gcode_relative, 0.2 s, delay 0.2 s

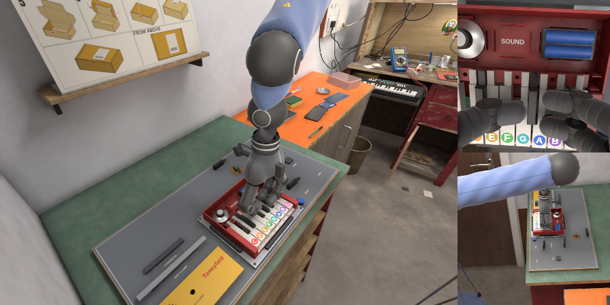R 679 -100 54, -1 4 -100, -45 -89 -3, 14, tips 0 -19 159, 15 18 161, -15 17 161. Camera 629 293 524, 25 -75 -60, -96 -29 -4

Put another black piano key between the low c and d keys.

G91 G1 X-10.2 Y-17.3 Z5.2 A-0.4 B0.0 C-12.6 S14.5
